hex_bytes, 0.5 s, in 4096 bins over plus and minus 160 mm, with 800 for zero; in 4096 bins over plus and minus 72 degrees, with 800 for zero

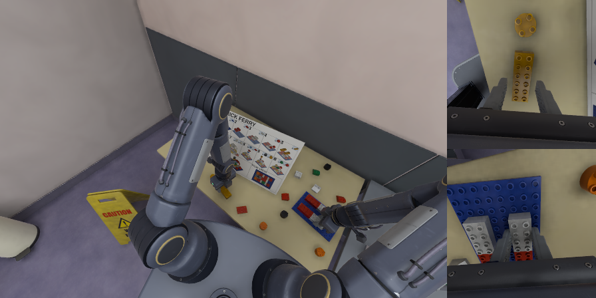R 424 802 194, -12 98 14, -74 0 -67, 31. L -1 781 346, 0 100 -1, 80 0 61, 46. Base. Camera 829, 0 80 59, 100 0 0

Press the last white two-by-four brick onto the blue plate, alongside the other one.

8097FE83F800800800D028068027FE80080080095F800800800
